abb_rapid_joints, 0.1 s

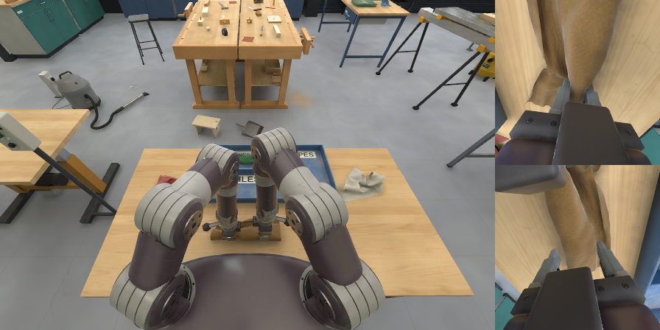R joints -26 55 16 119 2 -11 -66, 313 -67 852, 1 0 -100, 100 0 1, 72. L joints -26 46 45 97 1 -8 -66, 305 73 816, 0 0 -100, -100 0 0, 29. Torso joints 818. Base. Head 0 52. Camera 18 0 1687, 61 0 -79, 0 -100 0
T_ROB_R: MoveAbsJ [-26.1,55.5,16.1,119.0,1.9,-11.1,-66.0], vmax, fine, tool0;
T_ROB_R: g_MoveTo 72.2;
T_ROB_L: MoveAbsJ [-25.5,46.4,44.7,96.9,1.3,-8.0,-65.7], vmax, fine, tool0;
T_ROB_L: g_MoveTo 29.0;
Set_torso [817.7];
Set_base [0.0,0.0,0.0];
Set_head [0.0,52.1];

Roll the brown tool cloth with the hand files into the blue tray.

T_ROB_R: MoveAbsJ [-26.4,56.5,16.8,118.7,1.7,-12.5,-65.4], vmax, fine, tool0;
T_ROB_L: MoveAbsJ [-25.5,46.5,44.7,96.7,1.3,-7.9,-65.7], vmax, fine, tool0;
T_ROB_L: g_MoveTo 26.9;
